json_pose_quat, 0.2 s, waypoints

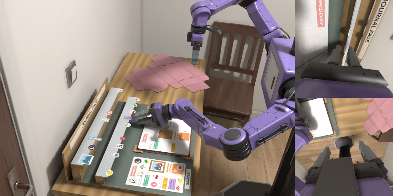R 459 -80 285, 0 0 -100, 0 -100 0, 94. L 679 146 64, 92 0 -38, 38 0 92, 26. Base. Camera 455 1256 919, 14 -82 -55, -98 -18 2
{"right": {"position": [0.459, -0.080, 0.285], "rotation": [0.000, -1.000, 0.001, 0.000], "gripper": 0.094}, "left": {"position": [0.679, 0.146, 0.064], "rotation": [0.392, 0.588, 0.587, 0.394], "gripper": 0.026}, "base": [0.000, 0.000, 0.000]}

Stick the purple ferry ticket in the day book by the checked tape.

{"left": {"position": [0.697, 0.146, 0.062], "rotation": [0.392, 0.586, 0.587, 0.397]}}
